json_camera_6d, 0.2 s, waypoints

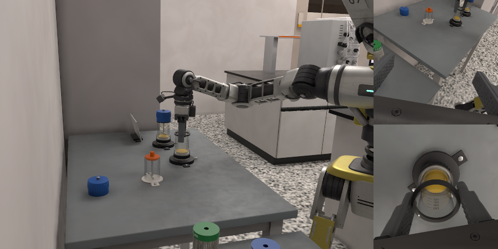R -17 43 1270, -4 97 25, 8 -25 97, 57. L 411 9 709, -72 21 66, 65 -11 75, 110. Camera 452, 2 -97 -25
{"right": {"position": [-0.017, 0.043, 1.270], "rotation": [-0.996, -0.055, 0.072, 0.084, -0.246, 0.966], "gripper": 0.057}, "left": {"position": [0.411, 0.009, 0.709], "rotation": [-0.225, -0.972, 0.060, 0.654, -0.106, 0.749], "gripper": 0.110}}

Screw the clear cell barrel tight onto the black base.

{"right": {"position": [-0.015, 0.043, 1.269], "rotation": [-0.854, -0.160, 0.496, 0.520, -0.200, 0.831], "gripper": 0.053}, "left": {"position": [0.411, 0.008, 0.709], "rotation": [-0.224, -0.973, 0.059, 0.654, -0.105, 0.749], "gripper": 0.110}}
